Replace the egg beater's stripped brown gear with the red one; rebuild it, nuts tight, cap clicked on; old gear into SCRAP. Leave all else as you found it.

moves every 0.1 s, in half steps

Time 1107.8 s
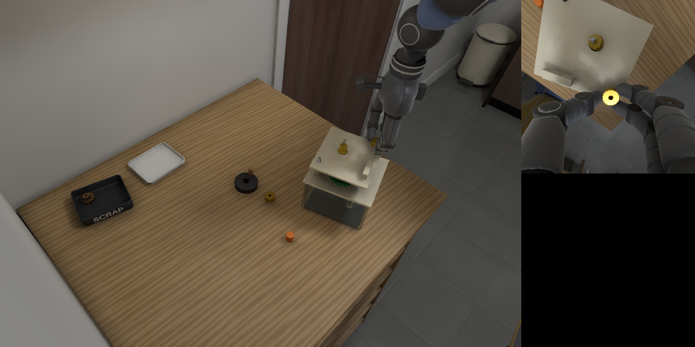C548 R565647406500600500523500597015t500481677i515520678m485518678e663525442

R499498499500592500500t500508497i500493498
R499496499500594500500t500509496m500495498e501510507
R497496500500596500500m500496498
R500496500500596500500e503512509
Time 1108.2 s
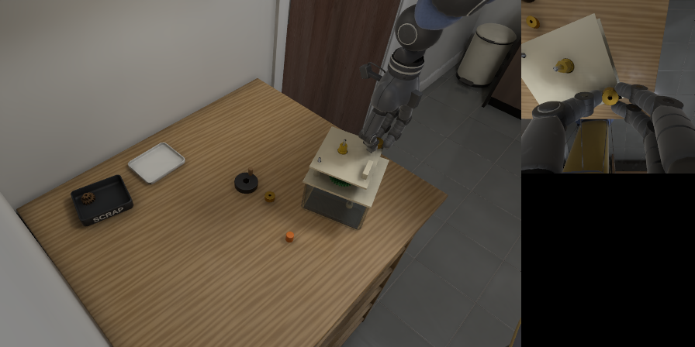C548 R565647406500600500581500559014t500481676i515519678m485516678e662526443

R501496501500598500500
R501496501500598500500e505510506
R501496501500596500500
R503496500500596500500e504510507
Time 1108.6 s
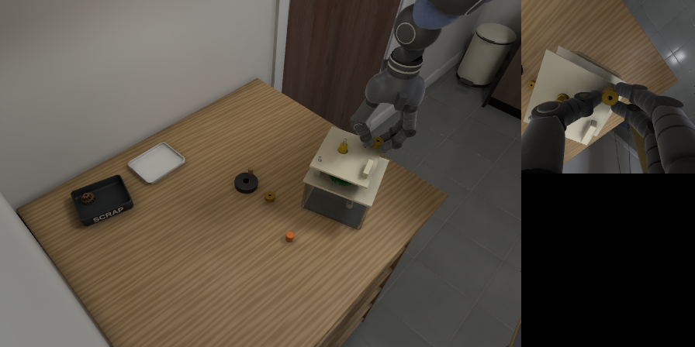C548 R565647407500600500599500489014t500481676i515519678m485516677e662528444

R503496500500598500500
R503496500500598500500e505512509
R506498500500596500500
R506496500500596500500e507512507
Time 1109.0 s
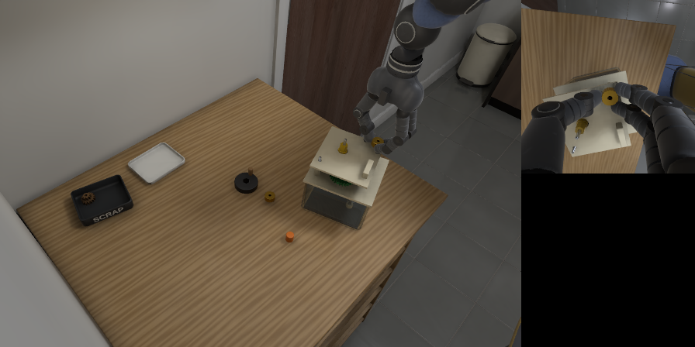C548 R565647407500600500566500425014t500480676i515519678m485516677e663530446

R504496499500594500500
R506496497500594500500e505510506
R506496497500592500500
R507496496500592500500e507512507
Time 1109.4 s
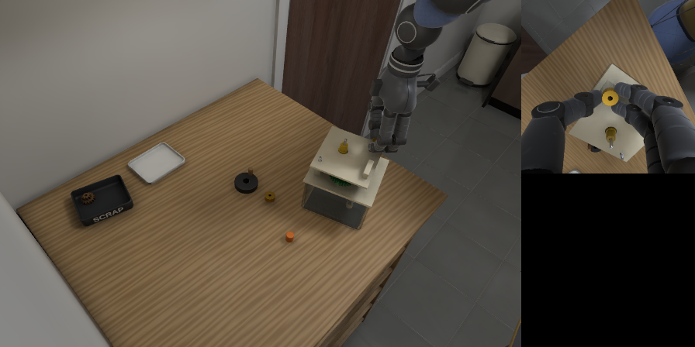C548 R565647408500600500501500400014t500481676i515519678m485516677e663532447

R507496496499594499500e508510506
R506496495499594499500e505510506
R506496495500592500500e507512507
R504496493500592500500e507512507
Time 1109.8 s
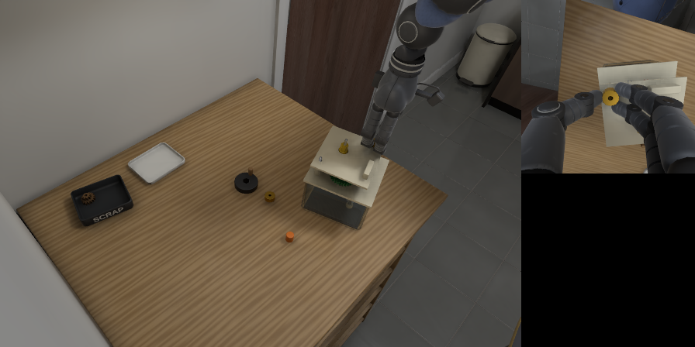C548 R566647408500600500436500423014t500481676i515519678m485517677e664533447

R504498493500594500500e504512507
R502498493500594500500i500493497m500496499e503512509
R502496493497592500500e505510506
R503496492497592500500
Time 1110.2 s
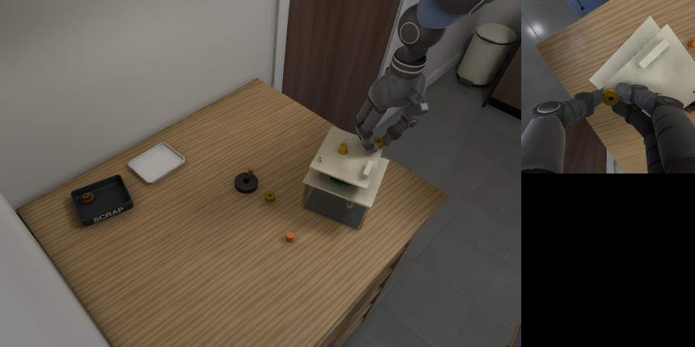C548 R566647407500600500401500483014t500482676i515520678m485517678e664534448

R503496492500594500500e504510507
R502496493500588500500e501508504
R500496494500556500500
R500496494500522500500
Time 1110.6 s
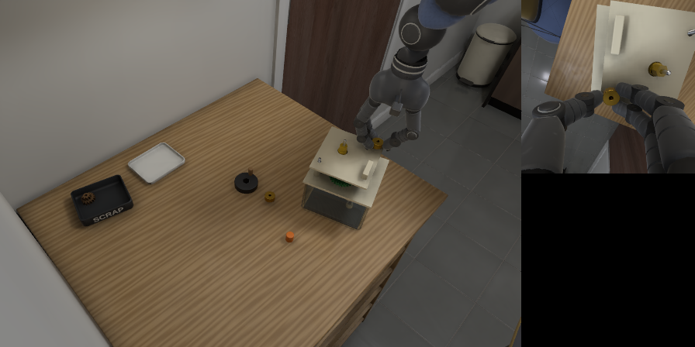C548 R566647407500600500409500542014t500482676i515520678m485517678e664535449

Rt500506498m500497499
Rt500505498i500494498
Ri500493498
Ri500494498
R500496497500496500500t500502499i500498499m500499499
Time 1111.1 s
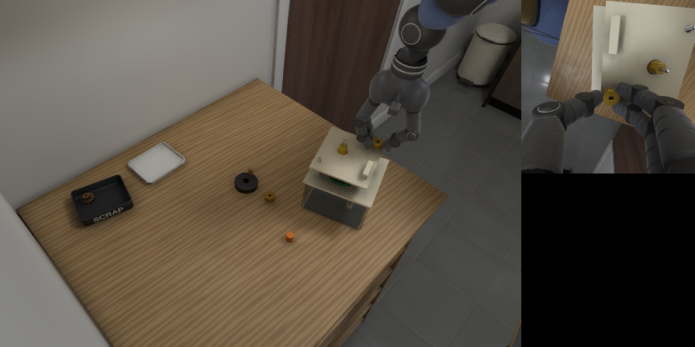C548 R566647407500600500410500543015t500482676i515520678m485517678e664535449

R500496497500492500500t500499500i500501500m500501500
R502496496500486500500t500498500i500502500m500502500
R502496496500476500500t500497500i500503500m500504500
R500496497500450500500t500496500i500504500m500504500e506500500
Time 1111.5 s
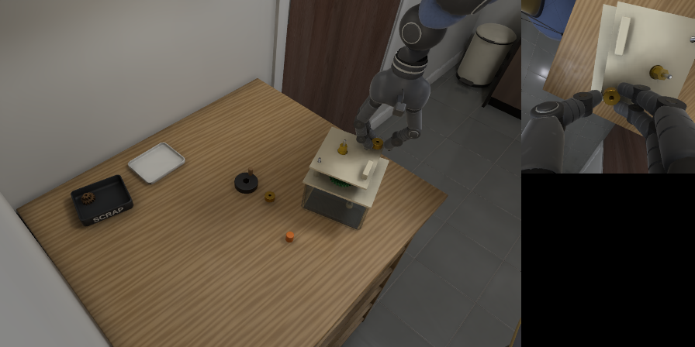C548 R566647407500600500404500528020t500479676i515523678m485520678e664536449

R500494500500422500500t500494500i500505499m500507500
R500492500501410499500i500503500m500506500e506496497
R500494500501406499500i500501500m500504500e504494496
R499494499501408499500t500498500i500499500m500501500
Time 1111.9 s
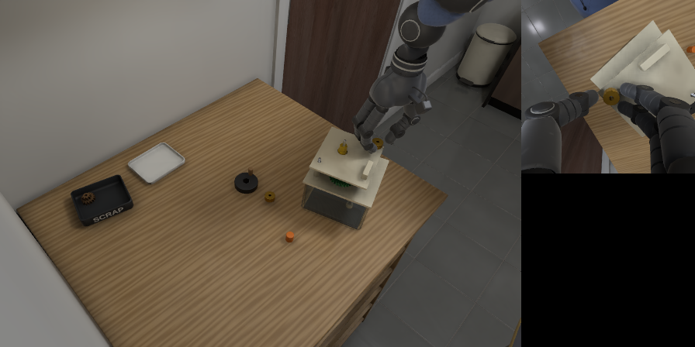C548 R566646407500600499408500462030t500474676i515527678m485526678e664534448

R500494500501406501500e504498499
R500496500501406501500
R499496499500406500500e503496497
R497498497501408499500
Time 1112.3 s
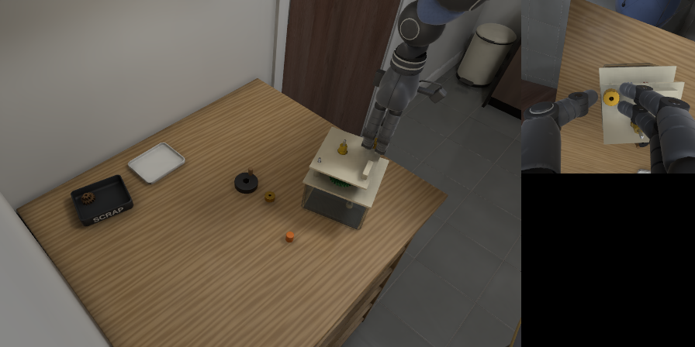C548 R566646408500600499455499411031t500473676i515526678m485526678e664532447

R497498497503408500500e500496497
R497498497500406500500
R497496497500408500500e501496499
R499496499503408500500
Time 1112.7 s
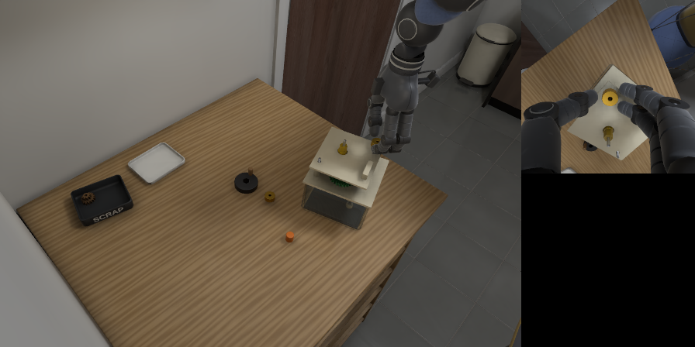C548 R565646408500600500524499403031t500473676i515526678m485526678e664531446

R497496497503408500500e500496497
R497498494500408500500
R497498494500404500500e503496497
R499498496500402500500
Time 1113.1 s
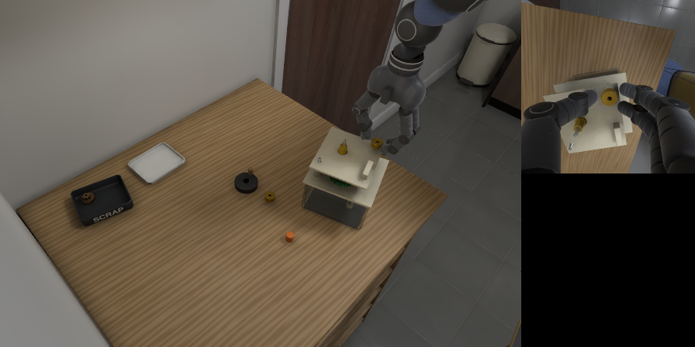C548 R565646407500600500582500443031t500473676i515526678m485526678e663529445

R500496494503404500500e502494496
R500498494501404501500
R500496494500404500500e503496497
R500498494501402499500
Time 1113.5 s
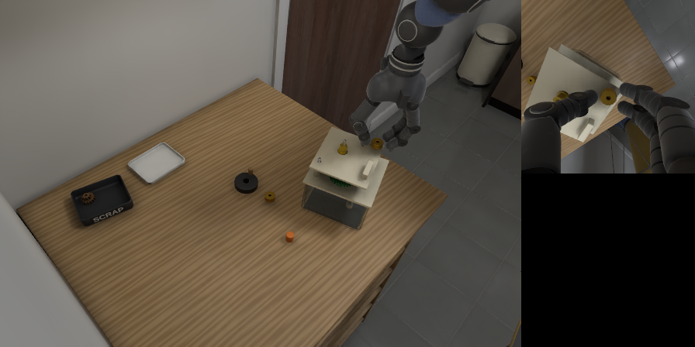C548 R565645407500600500599500513031t500473676i515526678m485526678e663527444

R500496494501404501500e506494495
R500498494500404500500
R503496494500406500500
R503498494500406500500e504498499
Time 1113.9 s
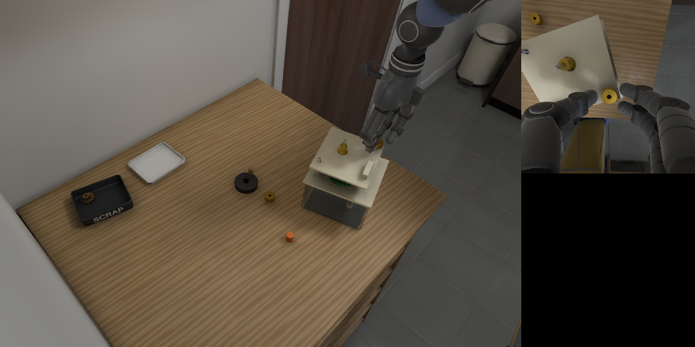C548 R565645406500600500566500575031t500473676i515526678m485526678e663526443

R502500496501408501500
R502500496503408500500e504498499
R504502496501406499500
R503502494500406500500e506498497
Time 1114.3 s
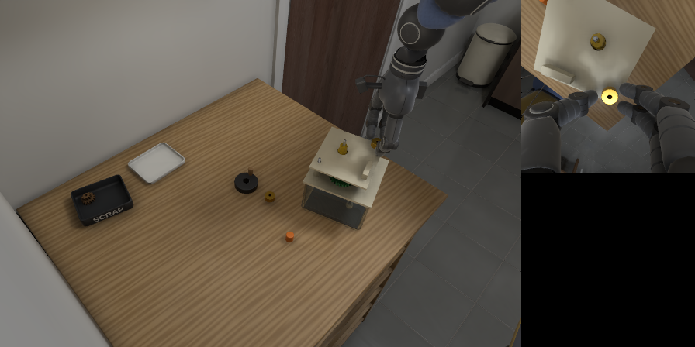C548 R566646406500600500501500600031t500473676i515526678m485526678e663524442

R503500497500420500500
R501498499500454500500
R500498497500486500500
hold
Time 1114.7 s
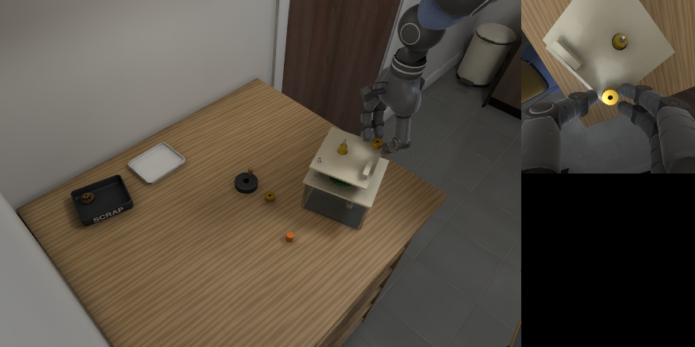C548 R566647406500600500471500596031t500473676i515526678m485526678e664524441

hold
R500498494500504500500t500504500i500495500m500496500
R499498493500506500500
R499498496500506500500m500496500
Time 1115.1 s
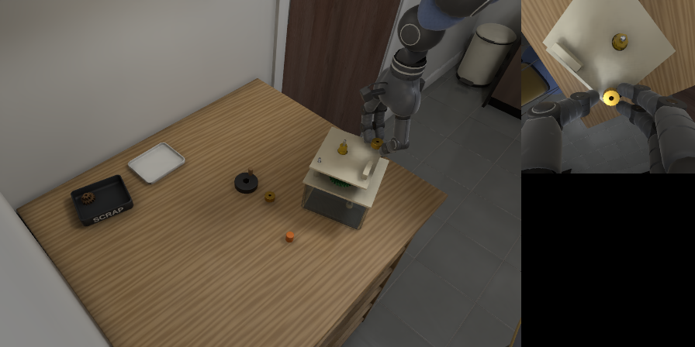C548 R566647406500600500474500597024t500476676i515522678m485523678e663524441

R500496497500508500500t500504500i500495500m500496500
R500496497500516500500t500504500i500501500m500496500
R500496497500526500500i500501500m500496500
R499498496500552500500t500504500m500499500e500504503
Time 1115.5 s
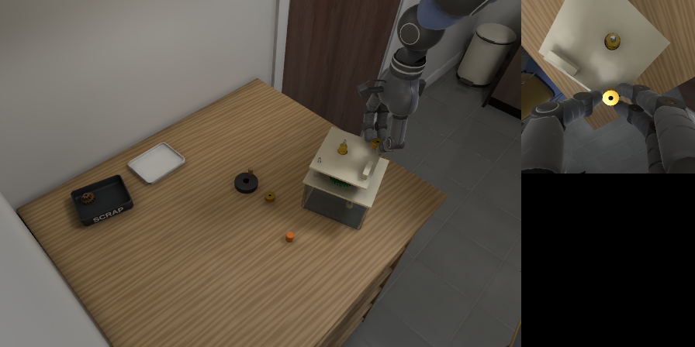C548 R565647406500600499491501600019t500480676i515522678m485520678e663524442

R499498496500578500500t500504501m500501500
R497498497500590500500t500501500i500498500m500499500
R497498500500594500500t500503498i500495498m500495498e500510506
R497498500500594500500t500506497i500492498m500493498
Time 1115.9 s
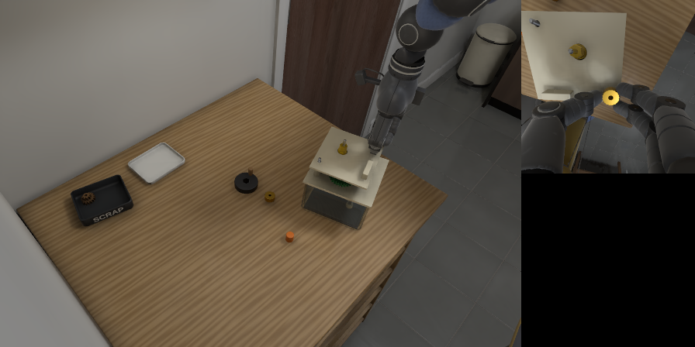C548 R565647406500600500555500583016t500481676i515521678m485518677e663525442

R499496499500594500500t500508497m500494498e500508506
R499496499500596500500t500508497m500495499
R499496499500596500500e501512507
R500496500500598500500t500508497i500494498
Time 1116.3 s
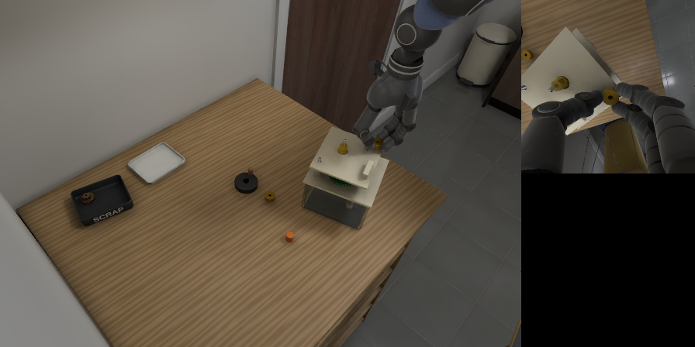C548 R564647406500600500597500525015t500481676i515520678m485516677e662527443

R501496499500598500500e504510507
R503496500500598500500
R503496500500596500500e504512507
R503496500500596500500
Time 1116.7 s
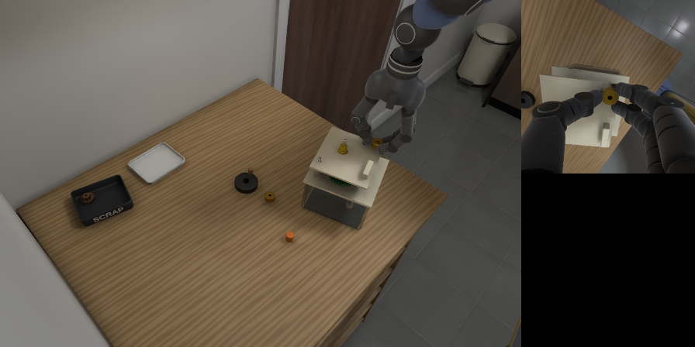C548 R564647407500600500589500454015t500481676i515519678m485516677e662528445

R504496499500598500500e504512507
R504496499500598500500
R506496497500594500500e507510507
R506496497500592500500
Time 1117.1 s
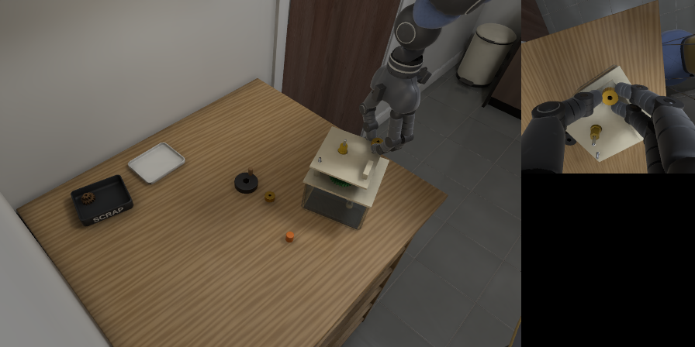C548 R565647407500600500544500410015t500481676i515519678m485516677e663530446

R507496496500594500500e507512507
R506496495499592499500e507510507
R506496495497592500500e508510506
R504498496500594500500e507512507
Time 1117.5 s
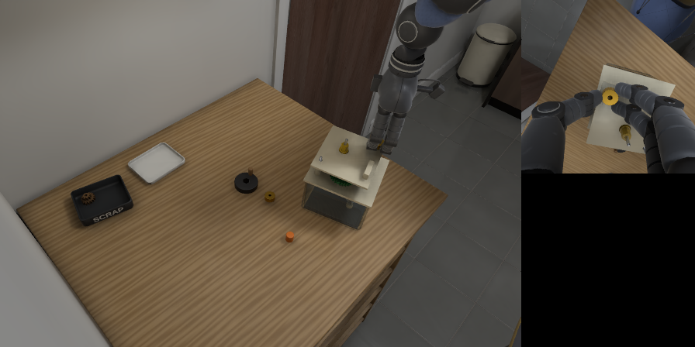C548 R566647407500600500466500406014t500481676i515519678m485516677e664532447

R503498494500592500500
R503498492499592499500e505514509
R503498492497594500500e505510506
R503496492500592500500e504510507
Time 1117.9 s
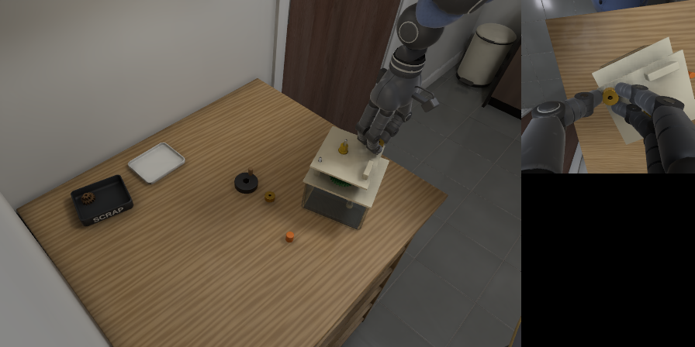C548 R566647407500600499418500443014t500481676i515519678m485516677e664533448

R503496492500592500500t500510496i500496499e504512507
R503498492500594500500e504512507
R502498490499594501500e505510506
R500496492499592501500e505510506
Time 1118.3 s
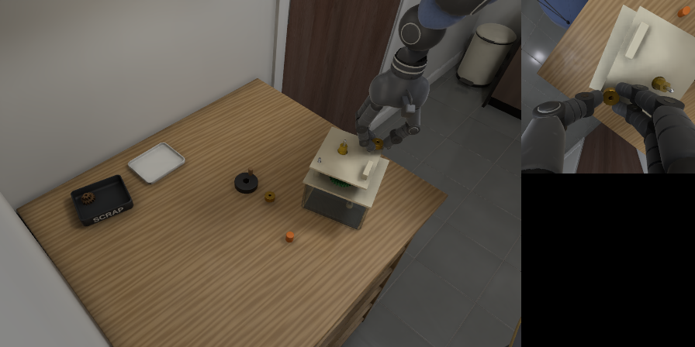C548 R566647407499600500402499519014t500482676i515520678m485517678e664534448

R500496492497576500500
R499496493499538499500
hold
hold
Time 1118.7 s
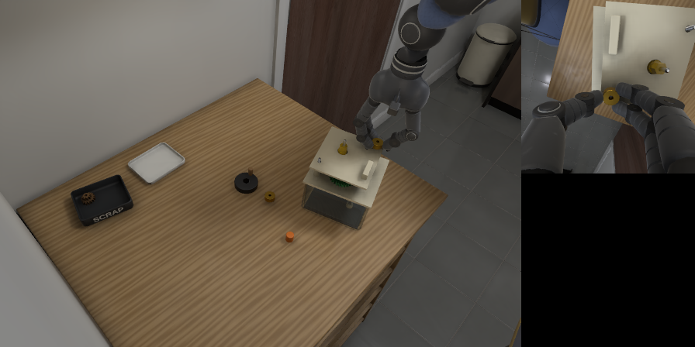C548 R566647406500600500410500544014t500482676i515520678m485517678e663535449

hold
R500498497500500500500
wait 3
R500498497500500500500
hold
hold
Rt500508497i500494498
Rt500506498i500495499m500496499
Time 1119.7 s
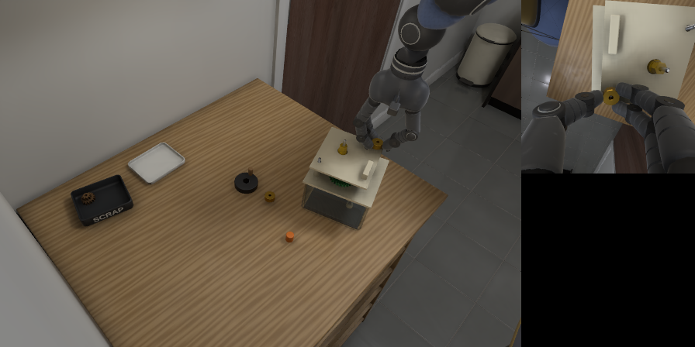C548 R566647407500600500410500544014t500482676i515520678m485517678e664536449

R500496494500496500500t500502500i500498500m500499500
R499496493500490500500t500499500i500501500m500501500
R500496494500482500500t500498500i500502500m500502500
R500496494500474500500t500497500i500504500m500504500
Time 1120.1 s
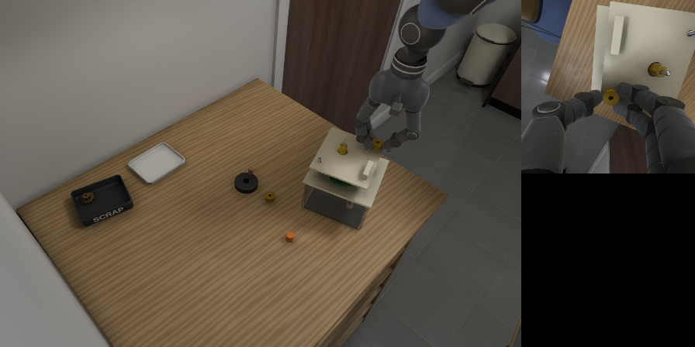C548 R566647406500600500407500537017t500480677i515522678m485519678e664536449

R502496496500448500500t500496500i500505500m500504500e506500500
R500494497500420500500t500494500m500506500
R500492500501408499500i500502500m500506500e504498499
R500494500501406499500m500504500e503496497
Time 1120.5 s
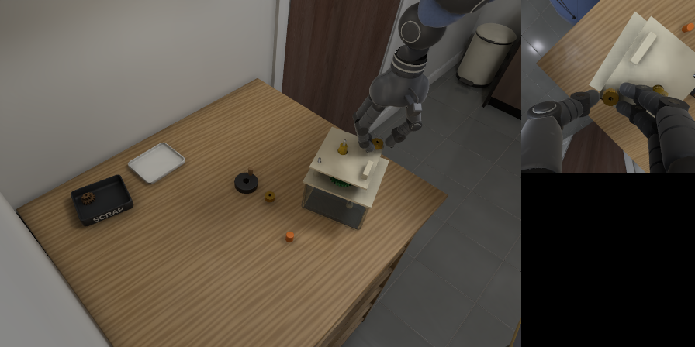C548 R566646406500600499401500486028t500475677i515526678m485525678e664535448

R500494500501406501500t500498500m500501500
R500494500501408501500e506496497
R500496500501408499500
R496496498501406499500e499494496
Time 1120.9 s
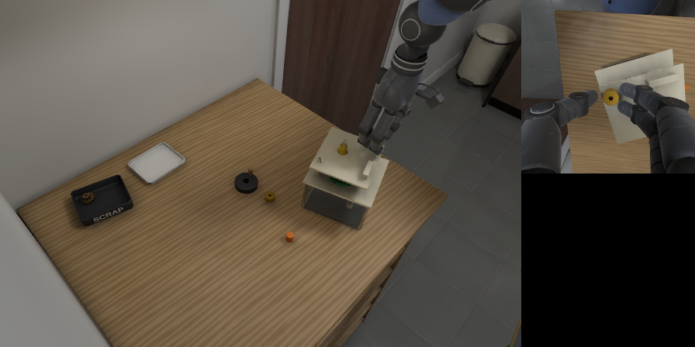C548 R566645407500600500434500425031t500473677i515526678m485526678e664533447

R496498498500406500500
R499498499500406500500e503496497
R499498499501408501500
R497496497501408501500
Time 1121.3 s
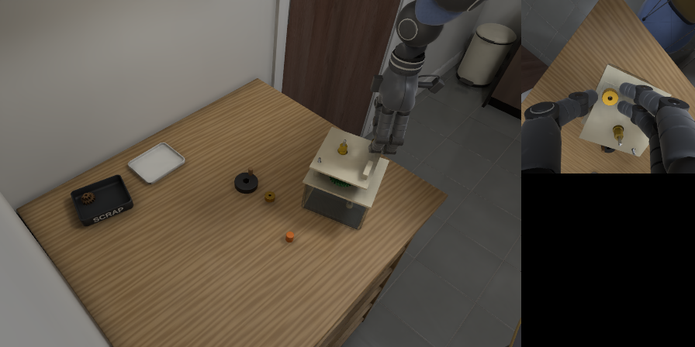C548 R565646407500600499500499400031t500473677i515526678m485526678e664531446

R499496496501408499500e497494497
R497498494501406499500
R497498494501406501500e500494494
R499498496501406501500
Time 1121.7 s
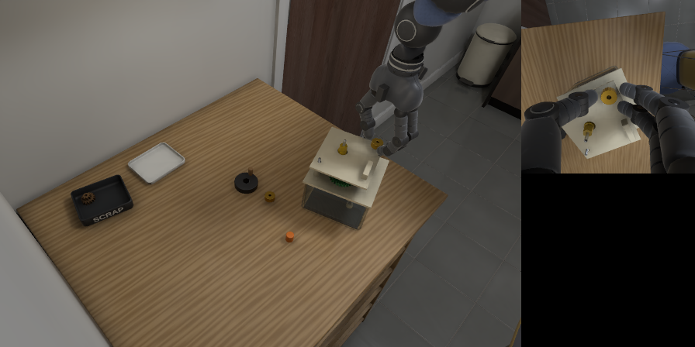C548 R565646407501600500564499423031t500473677i515526678m485526678e663529445

R499496496501402501500e503496497
R499498496501402499500
R500496494501402499500e500496497
R499498493500404500500
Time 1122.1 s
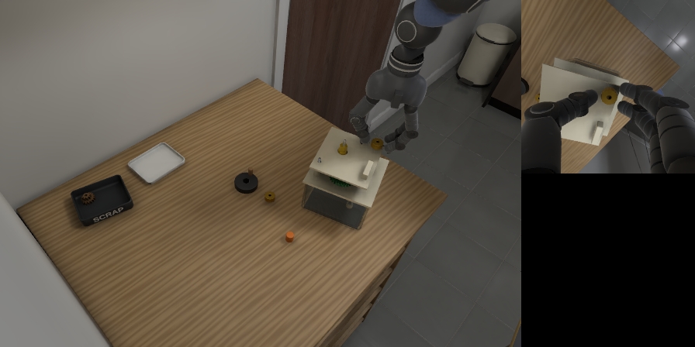C548 R565646407501600500599499488031t500473677i515526678m485526678e662527444

R500498494500404500500e506498497
R502496496501404501500
R502496493501404501500e507494496
R502498493500406500500
